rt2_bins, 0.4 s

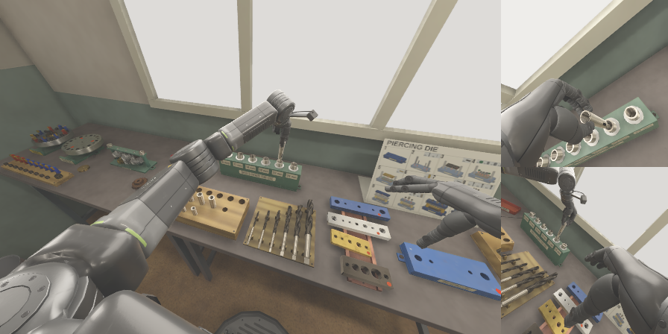R 386 -209 314, 24 29 -93, 81 46 36, 96, tips 15 -12 123, 21 106 124, 4 106 125, -13 107 122, -28 104 102. L 687 123 238, 1 0 -100, -100 -6 -1, 14, tips 15 -31 124, 24 -59 125, 5 -60 125, -10 -43 56, -22 -42 51. Base. Head 21 41. Camera 72 29 626, 70 28 -66, 36 -93 0

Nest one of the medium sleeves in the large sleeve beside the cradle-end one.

0 128 128 128 128 128 128 0 128 128 128 128 128 128 128 128 128 128 128 128 128 128 128 128 128 124 128 128 128 254 128 128 128 128 128 128 128 128 128 128 128 128 128 128 128 128 128 128 128 128
